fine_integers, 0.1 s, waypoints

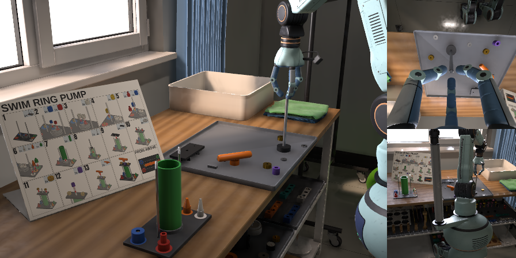R 279 -290 203, 0 1 -100, 61 79 0, 21, tips 0 -19 147, 16 9 147, -16 9 146. Base. Camera 119 1156 565, 30 -90 -32, -95 -31 0
27862,-28974,20275,-10149,-29674,-74,2133,0,-1869,14666,1590,942,14667,-1641,924,14648,0,0,0

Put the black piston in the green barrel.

27863,-28969,20277,-10146,-29674,-67,2172,0,-1868,14671,1578,923,14618,-1637,913,14596,13,-19,0
